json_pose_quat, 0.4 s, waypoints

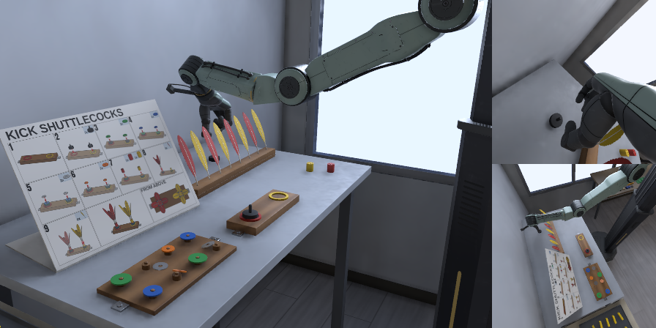R 763 216 925, -7 -5 -100, 54 -84 0, 30, tips 22 22 129, 22 90 130, 8 52 90, -13 48 79. Base. Camera -632 946 1344, 81 -49 -31, -52 -85 1
{"arm": {"position": [0.763, 0.216, 0.925], "rotation": [0.013, 0.959, 0.280, -0.041], "gripper": 0.030, "thumb": [0.022, 0.022, 0.129], "index": [0.022, 0.090, 0.130], "middle": [0.008, 0.052, 0.090], "ring": [-0.013, 0.048, 0.079]}, "base": [0.000, 0.000, 0.000]}

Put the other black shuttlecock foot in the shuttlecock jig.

{"arm": {"position": [0.762, 0.217, 0.865], "index": [0.022, 0.091, 0.130]}}
